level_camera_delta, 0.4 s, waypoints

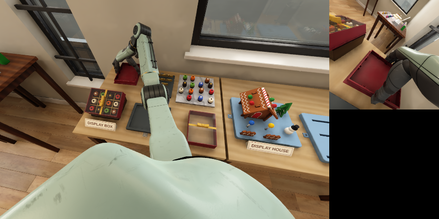R -231 542 652, 0 100 1, -99 0 11, 115, tips 19 -17 145, 27 127 148, 5 126 150, -16 125 145. Base. Head 44 56. Camera 626, 0 83 56, 100 0 0

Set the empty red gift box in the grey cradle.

R500454500500500500494t498510502i500491503m500496501r500496501 B500500500 E499500
